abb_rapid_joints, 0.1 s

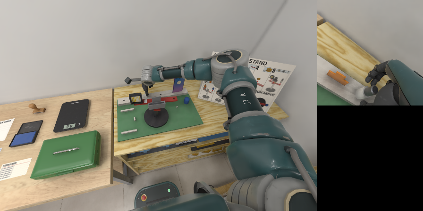R joints 89 26 -114 80 58 -51 73, 658 -60 76, -7 0 -100, 100 -1 -7, 38, tips 15 21 124, 24 73 125, 7 73 126, -10 40 66, -22 39 59. Torso joints 800. Base. Head -13 53. Camera 128 -19 633, 58 -13 -80, -22 -97 0
MoveAbsJ [89.2,25.9,-113.7,80.5,58.1,-51.1,73.3], vmax, fine, tool0;
g_MoveTo 37.7;
Set_thumb [14.6,20.6,124.2];
Set_index [23.8,73.3,125.4];
Set_middle [6.7,73.4,125.5];
Set_ring [-9.7,40.3,65.7];
Set_little [-21.7,39.0,59.3];
Set_torso [799.8];
Set_base [0.0,0.0,0.0];
Set_head [-13.0,53.1];

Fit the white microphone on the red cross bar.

MoveAbsJ [88.6,25.8,-113.7,80.2,57.3,-50.8,73.7], vmax, fine, tool0;
Set_thumb [14.8,20.7,124.2];
Set_index [23.8,73.6,125.4];
Set_ring [-9.7,40.3,65.8];
Set_little [-21.6,39.0,59.4];
Set_base [0.0,-0.1,0.0];
Set_head [-12.9,53.1];
